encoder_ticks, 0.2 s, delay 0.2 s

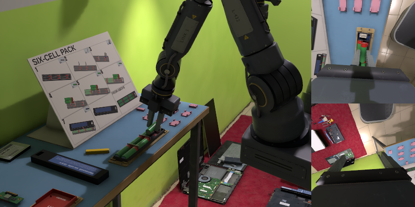R joints -7 9 5 105 -21 72 20, 393 -210 245, 0 0 -100, 0 100 0, 110. L joints -16 28 -38 125 21 11 68, 413 291 52, 29 -2 -96, -92 -28 -27, 17. Torso joints 498. Base. Camera -486 1208 637, 65 -67 -37, -72 -70 0
1967,2149,2103,3238,1805,2869,2271,110,1867,2361,1615,3470,2282,2175,2825,17,498,0,0,2048

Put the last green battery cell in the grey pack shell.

1967,2148,2103,3238,1805,2869,2271,110,1877,2362,1623,3470,2283,2172,2819,0,498,0,0,2048
